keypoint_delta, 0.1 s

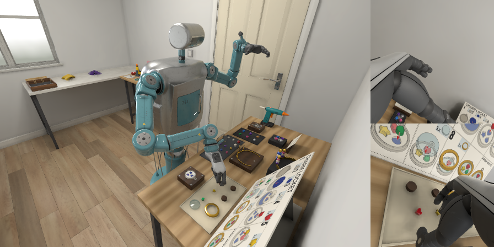R 149 606 558, 3 100 1, 23 1 -97, 33, tips 16 12 116, 16 75 108, 6 43 74. L 419 139 1077, -26 24 -94, -96 2 27, 96, tips 15 12 123, 21 -106 124, 4 -106 125. Base. Camera 636, 0 49 87, 100 0 0

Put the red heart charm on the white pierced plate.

R511508499495500484491499509t500510491i501491500m500500499 L500500500499500500499500500
